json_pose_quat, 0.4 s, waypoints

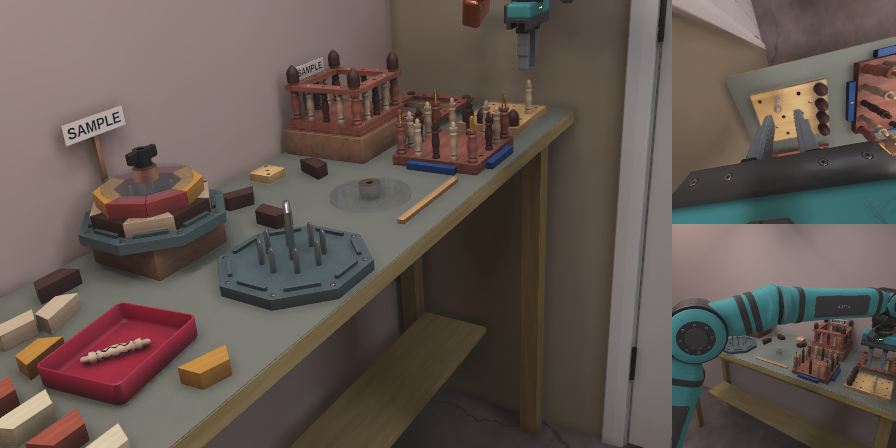R 797 -254 984, 0 1 -100, -29 96 1, 28. Camera -127 950 1324, 73 -55 -41, -63 -77 -9
{"arm": {"position": [0.797, -0.254, 0.984], "rotation": [0.001, -0.148, 0.989, 0.005], "gripper": 0.028}}

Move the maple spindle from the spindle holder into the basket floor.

{"arm": {"position": [0.800, -0.266, 0.966], "rotation": [0.001, -0.149, 0.989, 0.002]}}
